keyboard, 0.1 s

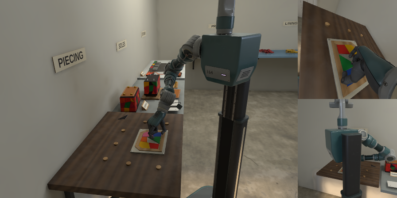R 24 602 971, 3 100 -7, -76 -2 -65, 34, tips 16 14 109, 16 81 110, 7 43 73, -10 40 64, -22 40 57. Base. Camera 1446, -2 36 93, 100 4 0

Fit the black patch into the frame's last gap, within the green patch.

> a1 r4 w2 x4 thumb 0 4 -3 index 0 -6 -3 little 1 -1 2
